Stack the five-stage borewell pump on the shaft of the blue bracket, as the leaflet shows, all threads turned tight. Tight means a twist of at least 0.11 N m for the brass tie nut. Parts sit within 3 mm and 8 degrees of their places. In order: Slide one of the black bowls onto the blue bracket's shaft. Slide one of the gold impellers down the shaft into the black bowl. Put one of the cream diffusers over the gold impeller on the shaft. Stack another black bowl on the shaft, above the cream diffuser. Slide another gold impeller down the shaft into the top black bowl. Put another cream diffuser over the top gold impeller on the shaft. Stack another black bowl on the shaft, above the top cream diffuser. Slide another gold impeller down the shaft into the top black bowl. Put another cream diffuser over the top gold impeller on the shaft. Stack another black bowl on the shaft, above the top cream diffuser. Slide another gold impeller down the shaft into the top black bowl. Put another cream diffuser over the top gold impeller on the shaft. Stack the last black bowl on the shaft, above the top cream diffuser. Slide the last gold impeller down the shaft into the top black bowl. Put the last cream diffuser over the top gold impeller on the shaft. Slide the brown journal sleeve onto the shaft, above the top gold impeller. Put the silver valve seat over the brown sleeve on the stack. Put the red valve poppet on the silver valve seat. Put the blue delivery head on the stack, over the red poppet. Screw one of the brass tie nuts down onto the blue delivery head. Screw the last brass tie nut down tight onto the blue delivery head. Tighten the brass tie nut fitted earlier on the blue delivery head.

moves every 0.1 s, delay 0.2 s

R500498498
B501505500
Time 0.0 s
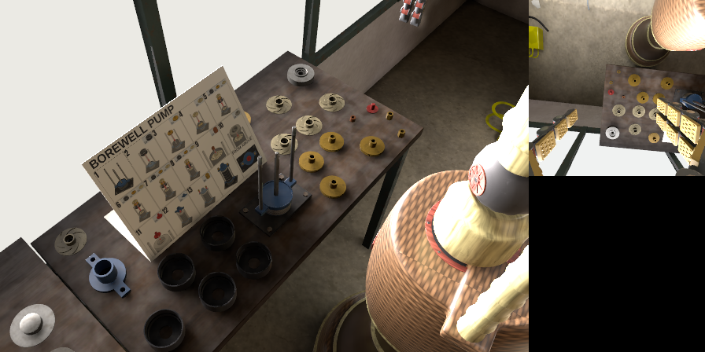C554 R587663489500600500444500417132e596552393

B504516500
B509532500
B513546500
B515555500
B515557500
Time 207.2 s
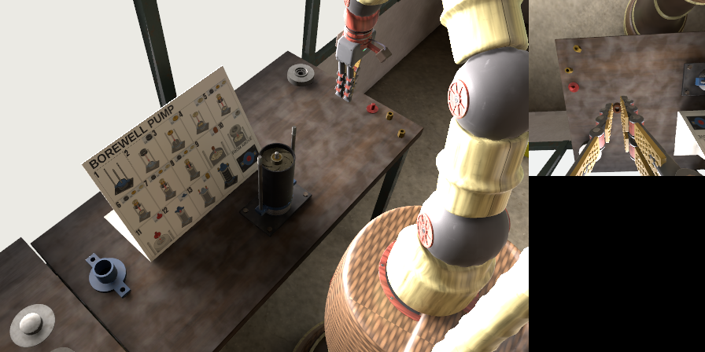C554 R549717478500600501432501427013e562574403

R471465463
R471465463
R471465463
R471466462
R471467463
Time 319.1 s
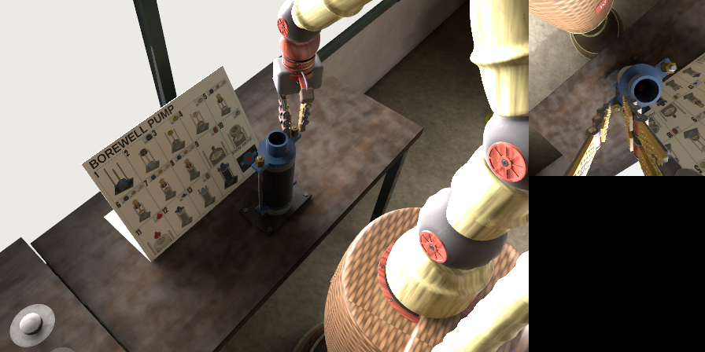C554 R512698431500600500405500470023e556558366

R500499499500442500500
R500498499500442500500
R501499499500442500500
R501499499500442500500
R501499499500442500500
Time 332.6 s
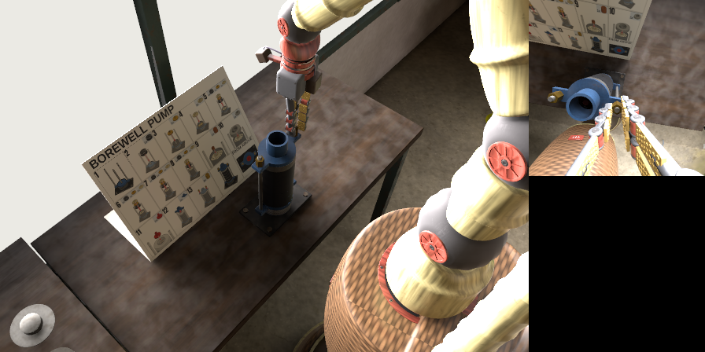C554 R512698430500600500550501587016e555558366

hold
R501499500500500500510
R501499500500500500508
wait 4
R501498498500496500500
R501498498500478500500
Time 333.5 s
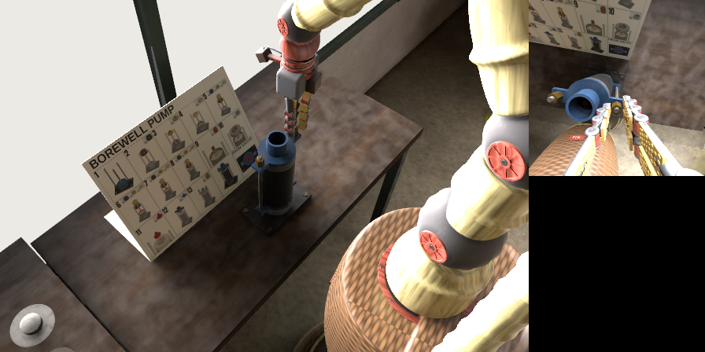C554 R512698431500600500550501586024e555558366

R501498499501457500500
R501498500501445500500
R501498499500442500500
R501498499500442500500
R501498499500442500500
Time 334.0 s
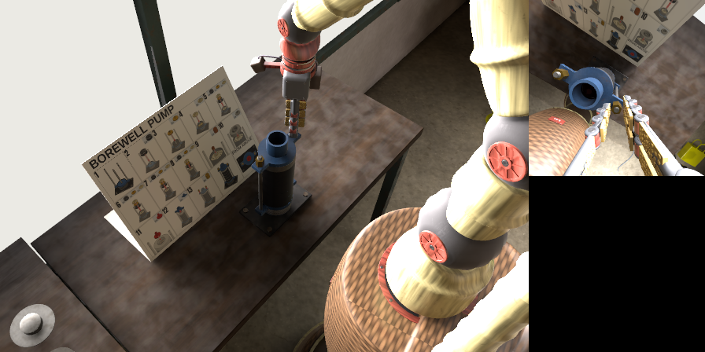C554 R513698431500600500504500600024e556558366

R501498499500442500500
R501498499500442500500
R500499500500442500500
R501499500500442500500
R501499499500442500500
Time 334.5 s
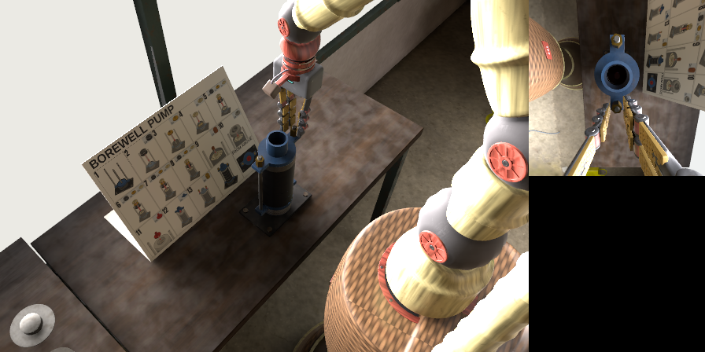C554 R513698430500600500423500564024e556558365

R501498499500442500500
R501498499500442500500
R500498499500443500500
R501499499500443500500
R501499500500442500500
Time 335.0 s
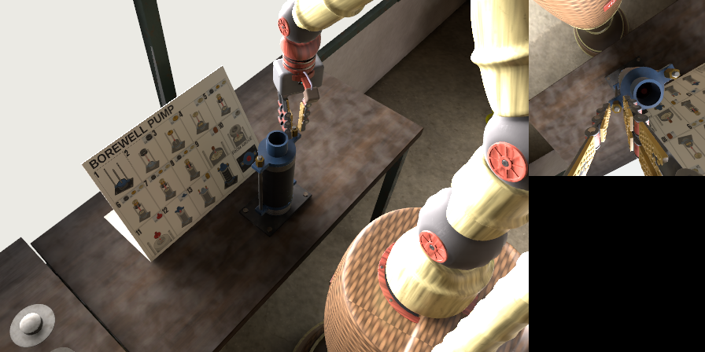C554 R513698430499600500408499460024e556558366

R501499500500442500500
R500499499500442500500
R500498499501442500500
R501498499501442500500
R501498499500442500500
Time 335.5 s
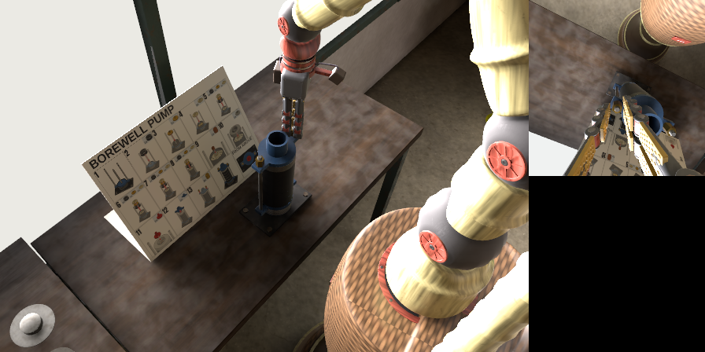C554 R512698430499600499484499401024e555558366

R501499499500442500500
R501499500500442500500
R501499499500442500500
R501498499500443500500
R501498499500446500500
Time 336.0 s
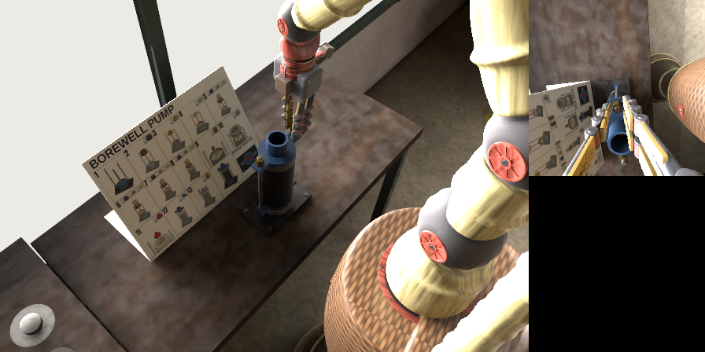C554 R513698430500600500575500434024e556558366

R501499499500465500500
R501499499500485501500
hold
hold
hold
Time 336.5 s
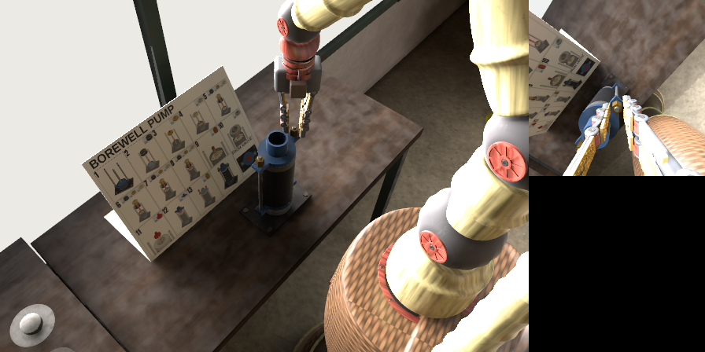C554 R513698430500600500600500499024e556558366

R500498500500500500476
hold
hold
R501499499
hold
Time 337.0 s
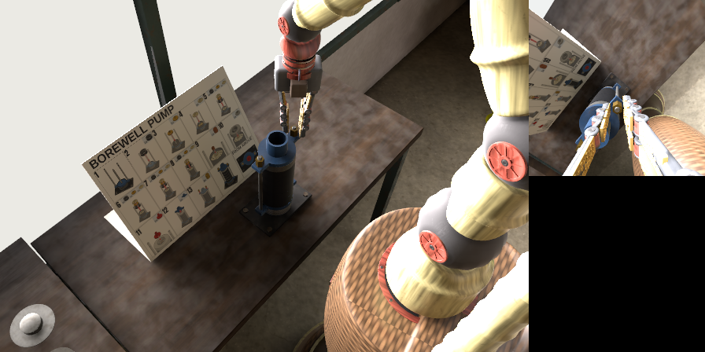C554 R512698431499600500600501500023e556558366

hold
hold
hold
hold
hold
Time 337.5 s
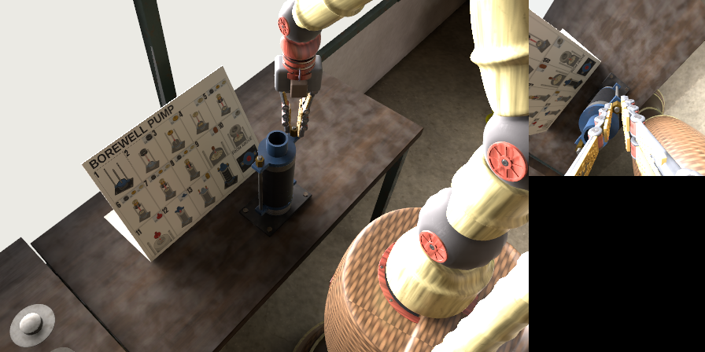C554 R513698431499600500600501500016e556558366

R501499499500512500500
R501499499500534500500
R501499499500551500500
R500499499500557500500
R500499499500558500500
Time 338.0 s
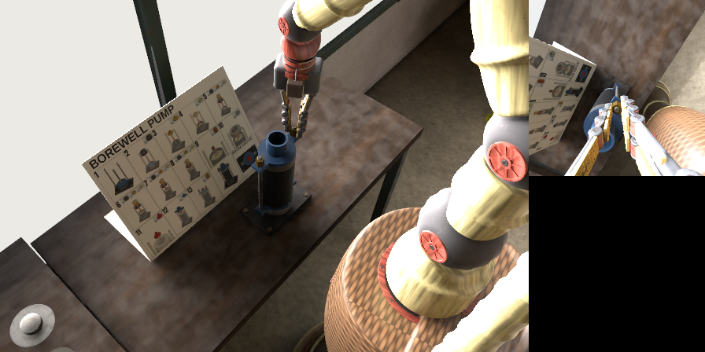C554 R513698431499600500596501471016e556558366

R500499499500558500500
R500499499500558500500
R500499499500558500500
R500499499500558500500
R500499499500558500500
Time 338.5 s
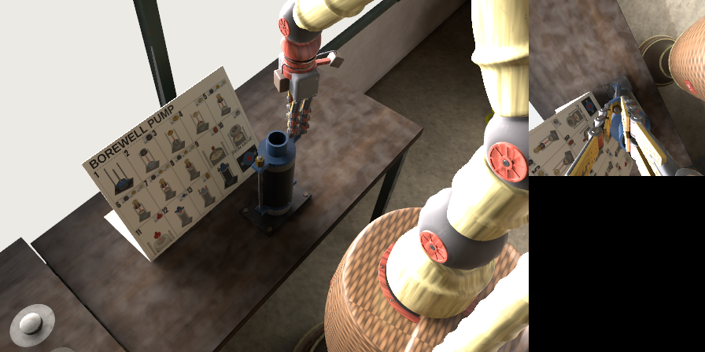C554 R513698430499600500527500404016e556558366

R499499500500558500500
R499499500500558500500
R499499500500558501500
R500499500500557501500
R500499500500558501500
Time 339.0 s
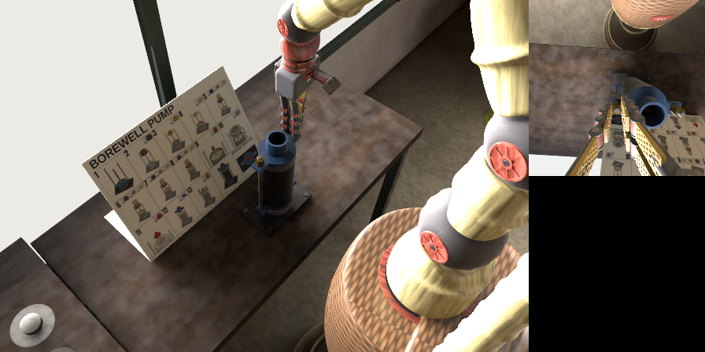C554 R513698430500600500433500426016e555558366

R500499500500558501500
R500499500500558501500
R500499501500558500500
R500499501501558500500
R500499501501558500500
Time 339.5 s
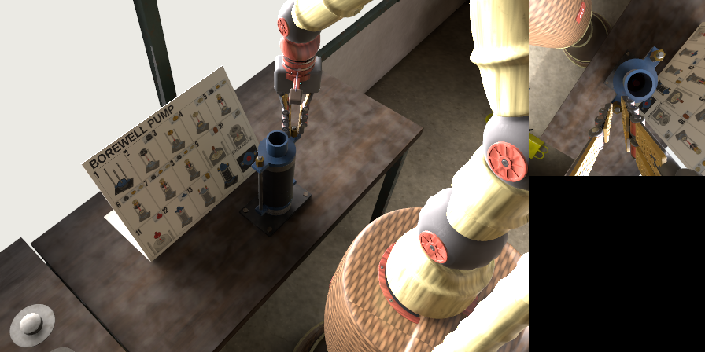C554 R513698430500600499401500517016e555558366

R500499501501558500500
R501499501500558501500
R501499500501558501500
R501499500501558500500
R501499500500558500500
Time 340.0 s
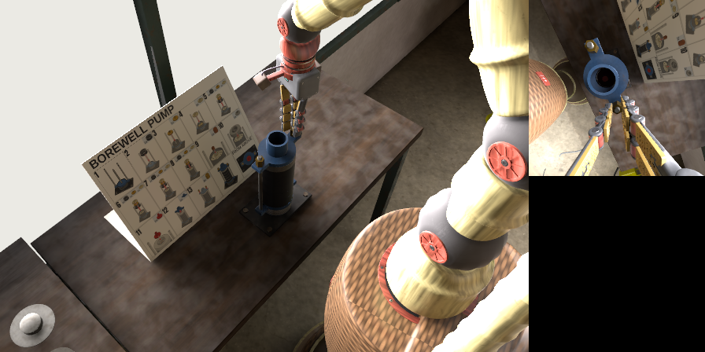C554 R512698430500600499452500588016e555558366

R501499500500558500500
R501499500500546500500
R501499500500524500500
R501499500500507500500
hold
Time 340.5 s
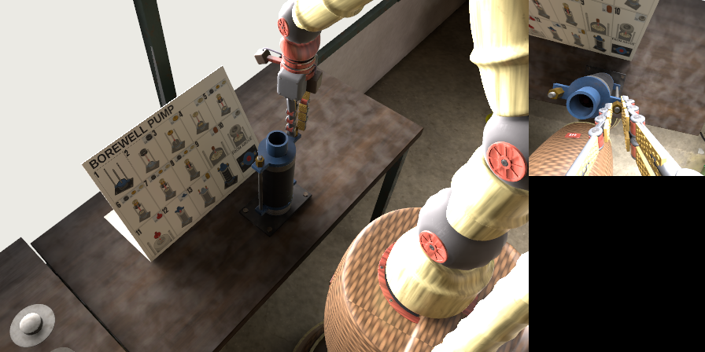C554 R512698430499600500549501587016e555558366

hold
R501499500500500500510
R501499500500500500508
hold
hold
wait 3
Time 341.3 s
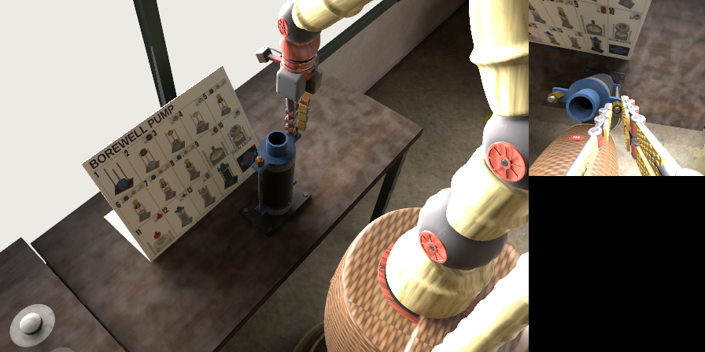C554 R512698430499600500550501586019e555558366

hold
R501498499500488500500
R501498499500466500500
R501498499500449500500
R501498499500443500500
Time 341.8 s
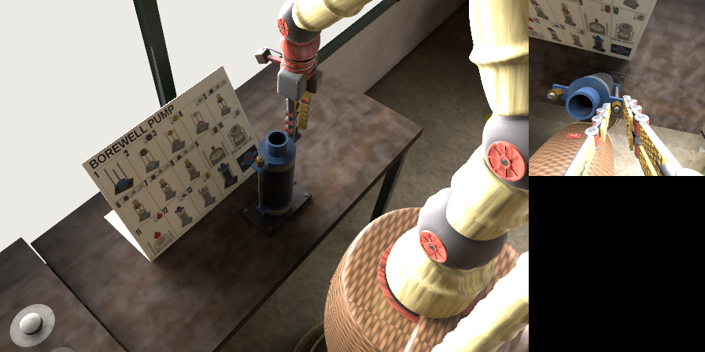C554 R513698431500600500541501591024e555558366

R501498499500443500500
R500498499500442500500
R500498499500442500500
R501498499500442501500
R501499500500442501500
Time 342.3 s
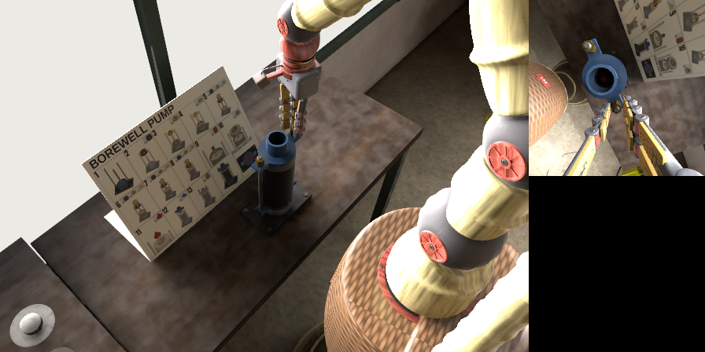C554 R512698430500600500446500584024e555558366

R501499500500442500500
R501499499500442500500
R501498499500442500500
R501498499500443500500
R501498499501442500500
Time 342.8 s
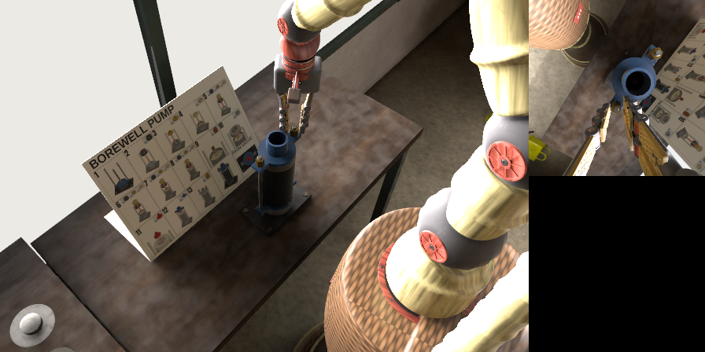C554 R512698430499600499400499499024e555558366

R501499499500442500500
R501499499500442500500
R500499500500443500500
R500499500500442500500
R501499499500442500500
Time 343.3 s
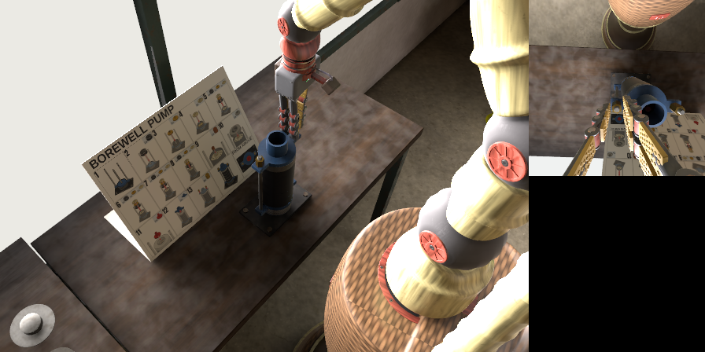C554 R513698430500600500447500415024e556558366

R501498499500442500500
R501498499500442500500
R501498499500442500500
R501499499500442501500
R501499500500442501500
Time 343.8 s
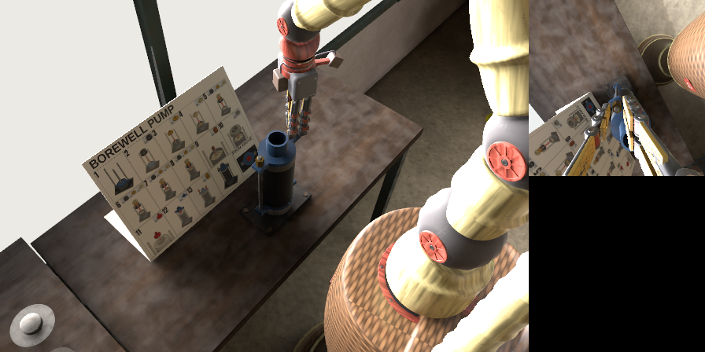C554 R513698430500600500544500410024e555558366

R501499500500443500500
R501498499501443500500
R500498499501454500500
R501498499500475500500
hold
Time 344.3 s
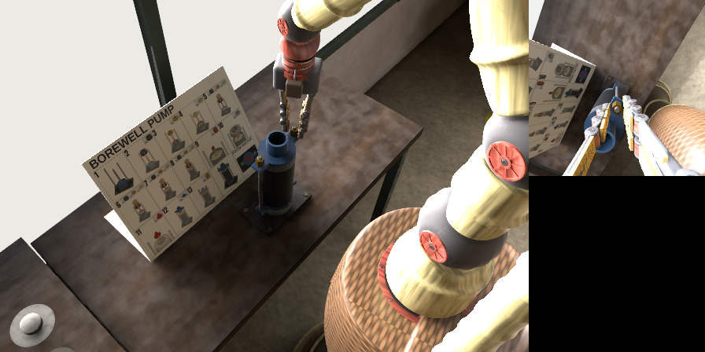C554 R513698431500600500598500478024e555558366

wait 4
R501499499
hold
hold
R501499499500500500476
hold
